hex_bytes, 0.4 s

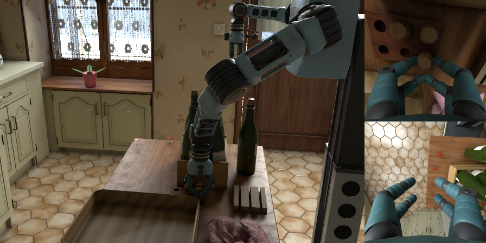R 240 331 1716, 0 100 0, -7 0 -100, 33, tips 19 -25 131, 19 25 131, -19 25 131, -19 -25 131. L 68 682 1160, 0 100 0, 100 0 0, 20, tips 19 18 130, 19 -18 131, -19 -6 126, -19 5 126. Base. Camera 724, 0 34 94, 100 -1 0

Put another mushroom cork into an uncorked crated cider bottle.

800800800800800800B488008008008008008008008008008008008008158034228098007E4F4A80085182B80079784280079883A80086283A800800800
